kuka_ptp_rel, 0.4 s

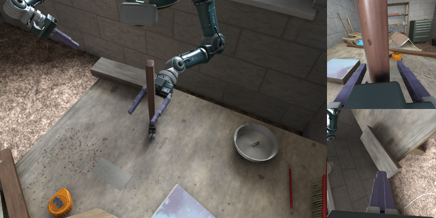R joints 64 44 -54 72 -70 106 -13, 324 -169 172, -37 57 -73, 54 -51 -67, 0. L joints 1 27 -15 108 -22 -27 50, 487 232 153, 99 -1 -12, -1 -100 1, 71. Torso joints 509. Camera 902 518 793, -56 -29 -77, -46 89 1

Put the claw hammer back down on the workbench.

R: PTP_REL {A1 0.03, A2 -0.04, A3 -0.01, A4 -0.07, A5 -0.02, A6 0.01, A7 -0.02}
R: GRIP(0.1)
L: PTP_REL {A1 1.68, A2 19.56, A3 -6.75, A4 -2.17, A5 15.02, A6 16.87, A7 2.72}
